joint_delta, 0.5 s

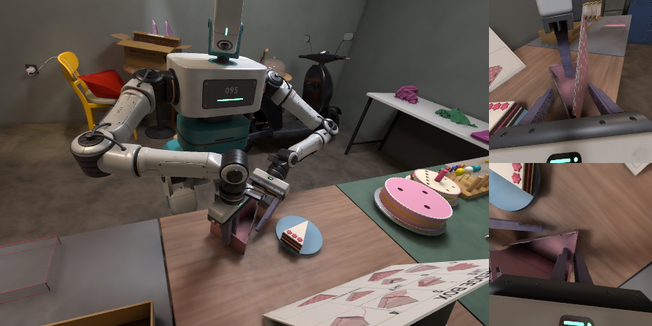R joints 76 37 -79 98 -97 91 36, 465 -143 29, -3 8 -100, 39 -92 -8, 16. L joints 55 40 -84 117 -139 29 21, 432 -67 31, 34 -79 -50, -92 -40 0, 88. Torso joints 282. Base. Camera 822 -403 581, -67 50 -55, 52 84 14

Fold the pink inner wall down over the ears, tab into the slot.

R498485489498484501514511 L500500500499501500500500 B500500500
